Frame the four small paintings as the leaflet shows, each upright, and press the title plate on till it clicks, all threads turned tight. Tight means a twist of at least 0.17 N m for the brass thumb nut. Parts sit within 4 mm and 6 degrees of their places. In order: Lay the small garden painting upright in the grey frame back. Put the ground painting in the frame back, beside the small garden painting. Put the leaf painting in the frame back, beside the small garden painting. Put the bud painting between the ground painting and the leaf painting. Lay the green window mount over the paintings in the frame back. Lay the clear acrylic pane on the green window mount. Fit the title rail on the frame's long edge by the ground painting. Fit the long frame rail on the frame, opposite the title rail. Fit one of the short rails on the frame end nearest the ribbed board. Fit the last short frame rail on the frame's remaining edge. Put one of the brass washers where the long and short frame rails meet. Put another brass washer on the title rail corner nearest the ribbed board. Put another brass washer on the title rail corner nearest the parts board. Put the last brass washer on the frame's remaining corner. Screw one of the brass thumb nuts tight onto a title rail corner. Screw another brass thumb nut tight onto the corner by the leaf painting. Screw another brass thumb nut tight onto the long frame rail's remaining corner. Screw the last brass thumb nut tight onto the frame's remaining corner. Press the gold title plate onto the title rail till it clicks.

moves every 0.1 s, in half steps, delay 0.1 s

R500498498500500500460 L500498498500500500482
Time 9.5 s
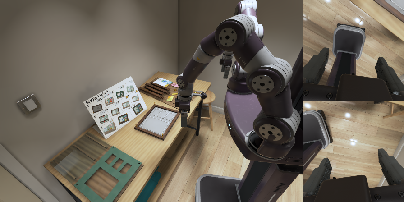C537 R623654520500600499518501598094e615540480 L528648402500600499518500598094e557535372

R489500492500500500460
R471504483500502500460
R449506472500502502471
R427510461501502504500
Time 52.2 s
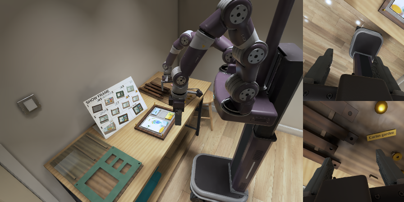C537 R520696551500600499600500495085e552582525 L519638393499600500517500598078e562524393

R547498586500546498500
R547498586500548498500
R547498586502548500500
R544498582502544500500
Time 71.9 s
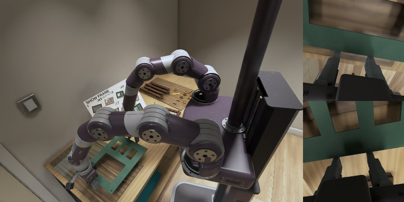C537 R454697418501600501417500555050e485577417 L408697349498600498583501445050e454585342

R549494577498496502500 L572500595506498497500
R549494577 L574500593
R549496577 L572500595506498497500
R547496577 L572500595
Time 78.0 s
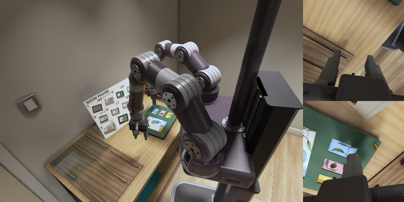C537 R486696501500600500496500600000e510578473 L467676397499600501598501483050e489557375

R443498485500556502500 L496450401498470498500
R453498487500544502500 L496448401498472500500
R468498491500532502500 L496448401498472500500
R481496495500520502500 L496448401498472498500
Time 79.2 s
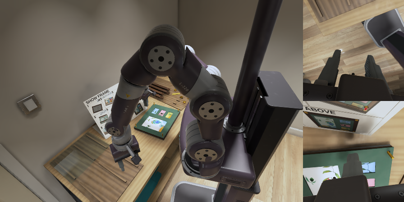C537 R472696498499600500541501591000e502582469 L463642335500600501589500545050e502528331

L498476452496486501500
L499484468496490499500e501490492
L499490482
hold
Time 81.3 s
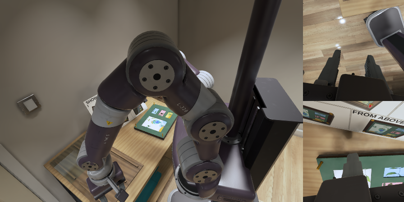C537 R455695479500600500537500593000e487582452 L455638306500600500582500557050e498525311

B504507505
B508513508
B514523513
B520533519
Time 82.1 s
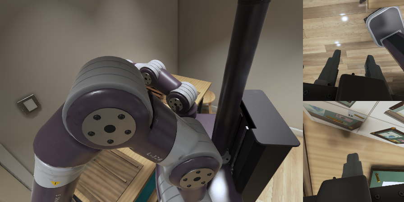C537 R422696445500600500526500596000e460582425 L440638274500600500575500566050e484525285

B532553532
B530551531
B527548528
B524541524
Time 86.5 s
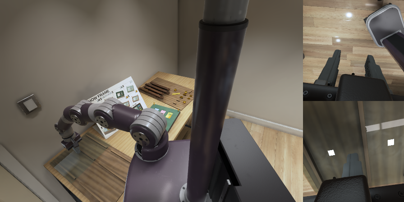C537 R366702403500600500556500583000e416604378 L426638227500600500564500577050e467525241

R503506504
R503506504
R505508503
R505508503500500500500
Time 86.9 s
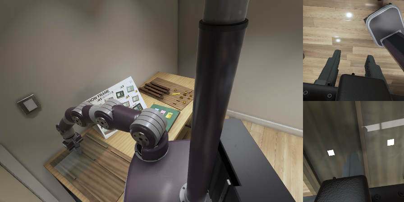C537 R366704404500600500556500583000e417607378 L426638227500600500564500577050e467525241

R503508504
R503508504
R505508503
R504508501
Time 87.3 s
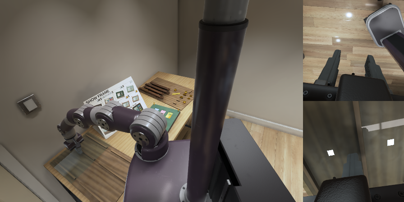C537 R367707405500600499556500583000e417610379 L426638227500600500564500577050e467525241

R502508500
R502508500
R502508500
R502498500
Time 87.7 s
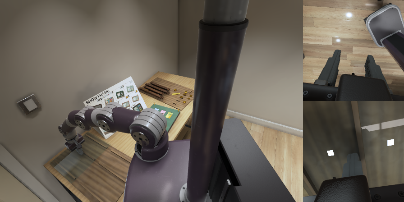C537 R367709405500600500556500583000e418613379 L426638227500600500564500577050e467525241

hold
hold
hold
hold
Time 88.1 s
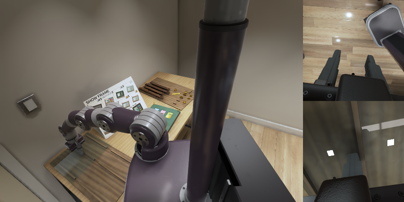C537 R367709405500600500556500583000e418613379 L426638227500600500564500577050e467525241

hold
R502498498
R505500495
R511504492
R520504487
R529504481500500498500
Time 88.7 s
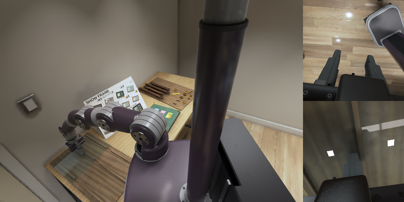C537 R367709405499600500556500583000e418611379 L426637227500600500564500577050e467525241

R533504480
R533504480
R531504481
R533504480
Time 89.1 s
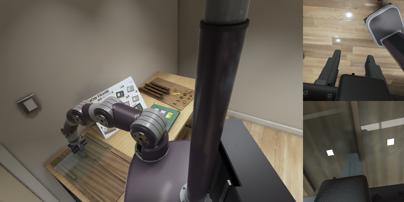C537 R373709401500600500556500583000e417604378 L426638227500600500564500577050e467525241

R533504480
R533504478
R533504478
R533504480
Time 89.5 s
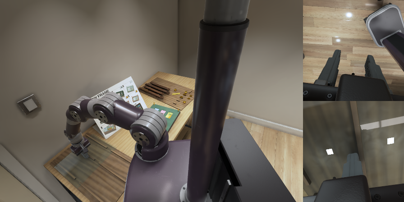C537 R378709398500600500556500583000e418598377 L426638227500600500564500577050e467525241

R531504481
R531504481
R529504481
R526504484
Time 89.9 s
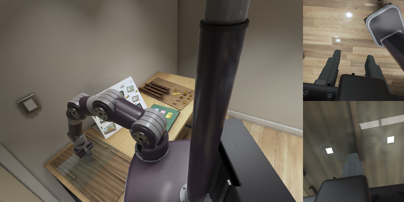C537 R384709394500600500556500583000e419593376 L426638227500600500564500577050e467525241

R518504489
hold
hold
hold
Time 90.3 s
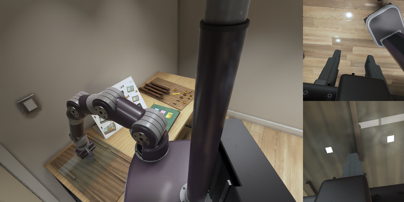C537 R387709391500600500556500583000e419592376 L426638227500600500564500577050e467525241

R504498497500500500540
R504488497500500500540 L502498502
R502470500500500500538 L501498516
R501454496500498500500 L500500536
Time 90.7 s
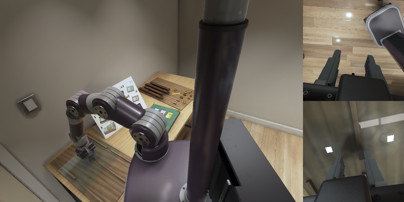C537 R388708391500600500556500583040e419591375 L426638227500600500564500577050e467525242

R500444474500486500500 L501500557
R497442448500470500500 L498498573
R495462422500456500500 L496498584
R494488404500448498500 L497500592
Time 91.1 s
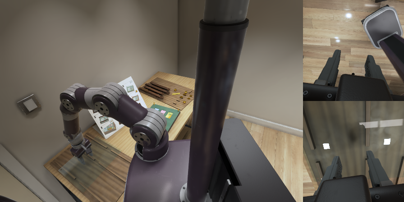C537 R387696384499600500542500591050e420580371 L425637242500600498564501577050e467524246

R495500395500442498500 L495500594
R493498396500442500500 L495498594
R495498395500442500500 L499498589
R497498395498442500500 L499498581
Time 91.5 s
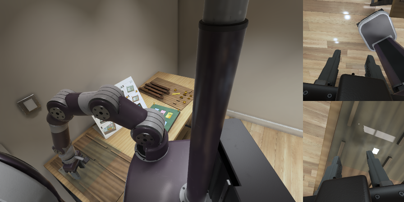C537 R385696361500600501500499600050e417576357 L424638262500600498564502577050e466525253

R495498395498442500500 L499498569
R495500395498442500500 L499498557
R495500395498442500500 L499500541
R493498396498442500500 L500500526
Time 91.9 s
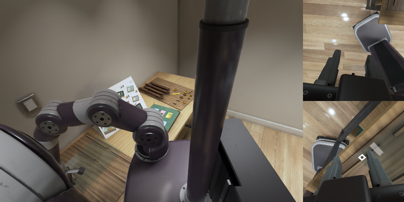C537 R383696339500600501457500590050e416576341 L423637276500600498564501576050e465526260

R496498399500444500500 L500498514
R496498403500446500500
R496498415498454500500
R497500432498462500500
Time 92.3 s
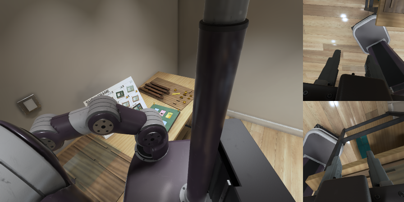C537 R382695318500600501424499565050e417578327 L423638279500600499564501577050e464526261

R498500452498472500500
R499500470498482500500
R501498484
hold
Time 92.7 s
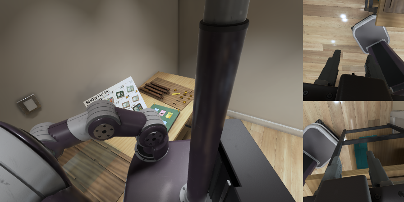C537 R381696309500600501414500551050e418580320 L423638279500600499564501577050e464526261

hold
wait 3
R500500502
hold
hold
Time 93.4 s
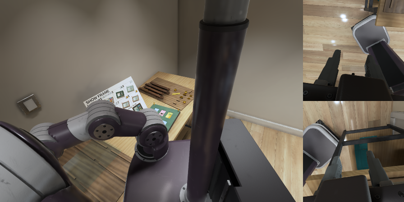C537 R381696308500600500414500551050e418580320 L423638279500600499564501577050e464526261

hold
B499498496
B497491484
B494481468
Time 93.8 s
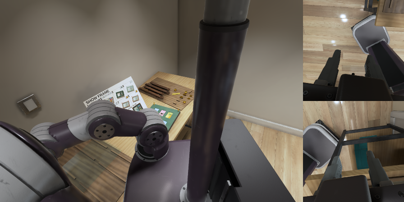C537 R381696310500600500414500551050e418580320 L423638280500600499565500576050e464526261

L506498509500500500500 B490472453
R504498512 B487466442
B486463435
B486463434
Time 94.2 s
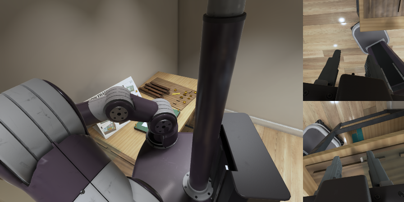C537 R388696336500600500422500562050e426580343 L426638301500600500574500567050e464526278

B487465438
B489469447
B491476459
B495486475
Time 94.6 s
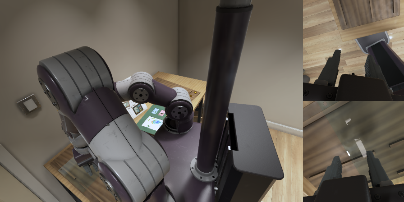C537 R405696376500600500436500577050e442580372 L435637334500600499586500550050e467526301

B499493489
B502489489
B506476479
L504498510 B509462466
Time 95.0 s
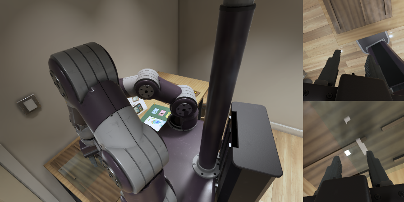C537 R409696385500600501440500580050e448581381 L437638341500600500589500546050e468526309

B511452457
B512447452
B512447452
B511453457
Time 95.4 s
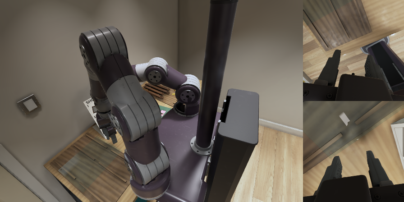C537 R420696418500600500449500586050e458580410 L443638372500600499594500535050e470526336

B509463466
B505476477
hold
hold
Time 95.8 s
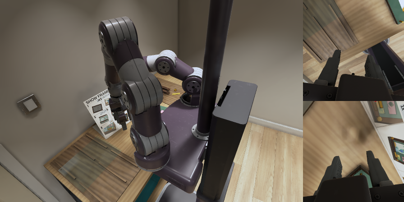C537 R433696445500600499459501591050e470580432 L451637397500600499597500525050e473526357

hold
hold
hold
hold
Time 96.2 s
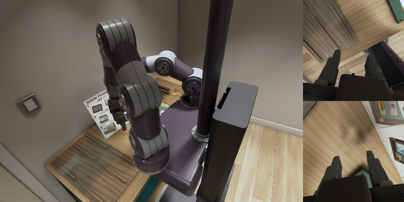C537 R433696444500600500459500591050e470580432 L450638395500600500597500525050e473526358

hold
hold
hold
hold
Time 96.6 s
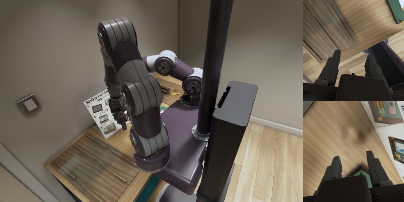C537 R433696445500600500459500591050e470580433 L451638396500600500597500525050e473526358

R492498489500490500500 L487508492500504500500
R482498477500480500500 L471520484500510500500
R469500460500470500500 L453532475500514500500
R459498450500462500500 L438542470500518502500
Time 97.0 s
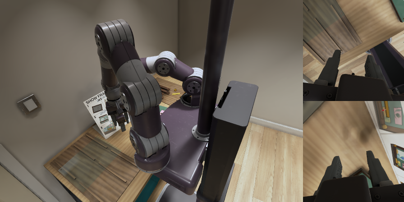C537 R430696441501600500450500586050e469581431 L446641394500600500598500520050e471527359

R457498446500460500500 L429548463500520502500
R459498448500460502500 L427550461500522502500
R466502455500466502500 L427552461500524502500
R474504466498472500500 L427552461498524502500
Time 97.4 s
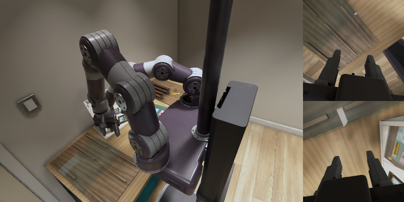C537 R421696431501600501428500570050e466585423 L432650387501600500600499506050e459533361

R482508479498482500500 L425550462499522504500
R492512487500490502500 L425550462499522504500
R497508494500496502500 L425552462498522502500
L425552462500522502500
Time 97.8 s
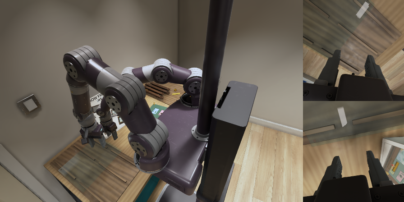C537 R416698426500600500418500558050e464590419 L413664378501600500599499487050e444543361

L425550462501522504500
L425550462499524504500
L425550462498524502500
L425550462498522502500
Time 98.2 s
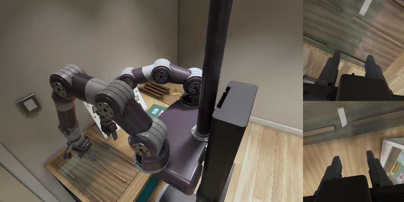C537 R416698425500600500418500558050e464590419 L399674370501600500596499472050e430555358

L425552462500522502500
L425550464501522504500
L427548463499522504500
L434544466498520502500
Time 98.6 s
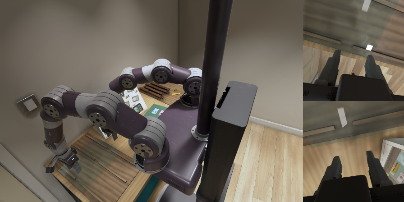C537 R416698425500600500418500558050e464590419 L380688361501600500589499454050e419570352

L447540474500516502500
L460536480501512504500
L476530488499508504500
L489522494
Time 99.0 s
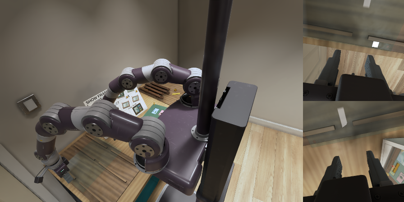C537 R416699425500600500418500558050e464590419 L369697355501600500583499444050e413584348

hold
L502500502500500502500
L502498502
hold
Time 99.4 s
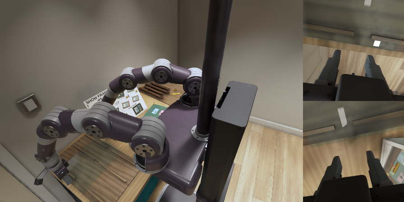C537 R416698426500600500418500558050e464590419 L368699355500600500582500443050e412587348

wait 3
L504496501
R504496501 L505496503
L505496503
hold
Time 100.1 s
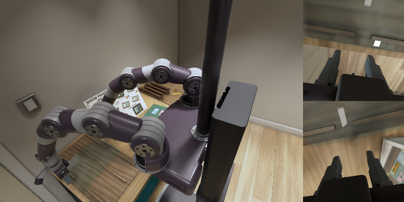C537 R417698426500600500418500558050e464590420 L368699355500600500582500443050e412587348

hold
R498516498500498500500 L503514493
R495536497500496500500 L502532488
R495544497 L500544488500498500500
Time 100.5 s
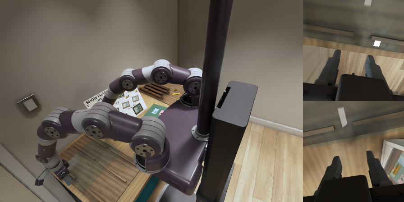C537 R416701425501600500418500557050e464592419 L368702354500600500582500443050e412588348

R496544499500498502500 L500544490
R498536498 L501534494
R502524500 L504522499500500502500
R504510501
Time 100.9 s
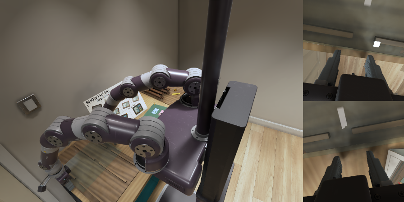C537 R415710425501600500417500556050e463602419 L367710353501600500583499444050e411597346

L502500500
L502498500
hold
R502498500
hold
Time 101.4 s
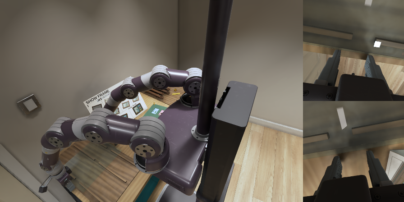C537 R415711425500600500417500556050e463603419 L368712352500600500583500444050e411599346

R502498500
R499498496 L505496505
R497498492 L508496509
R499498492 L508498509
R499498492 L508498509
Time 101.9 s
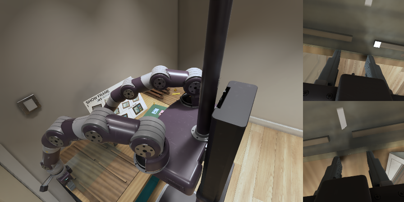C537 R414711424500600500417500556050e463604418 L368711354500600500583500444050e411598347

hold
hold
hold
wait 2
R497498492 L510498509
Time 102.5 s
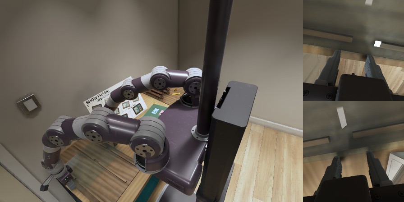C537 R414711424501600501417500556050e463604418 L368711354499600499583500444050e411598347

R494494491 L512494510
R494476491 L512478510
R496454488496498503500 L514458510
R509434482 L529438501
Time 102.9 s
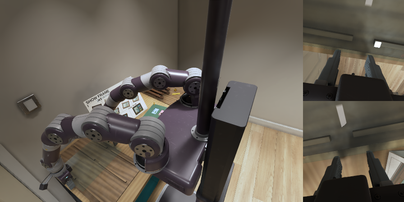C537 R414708424501600502417500556050e463603418 L368708354499600499583500444050e411596348

R529426477 L548432494
R557446474 L576454492504498497500
R578476481496496503500 L599482498
R581490509 L604496527
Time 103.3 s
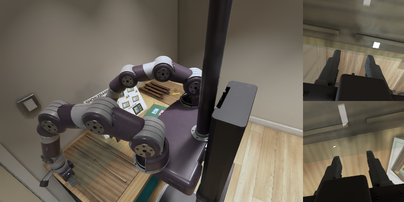C537 R425698421501600501417500556050e465585416 L379697351498600499583501444050e414580346

R574494543 L597500559
R569494560 L592500576503498495500
R567494564498496500500 L590500580503498495500
R567494562 L590500578
